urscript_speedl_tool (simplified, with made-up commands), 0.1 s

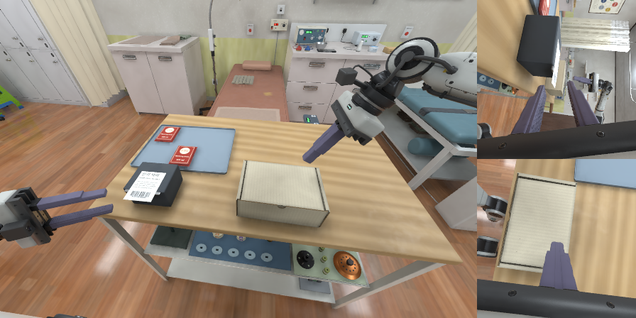R 189 319 350, -42 91 6, 14 0 99, 0. L -335 378 250, 91 13 39, 3 -97 25, 40. Base. Head 11 43. Camera 1267, 0 68 73, 100 0 0

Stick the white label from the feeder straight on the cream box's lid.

right: speedl(in_tool([0.000, 0.000, 0.000, 0.00, 0.00, 0.00]), a=5)
right: rq_move(255)
left: speedl(in_tool([0.005, 0.003, 0.090, -0.02, 0.04, -0.01]), a=5)
left: rq_move(176)
set_base([0.000, 0.000, 0.00])
set_head([0.00, 0.00])
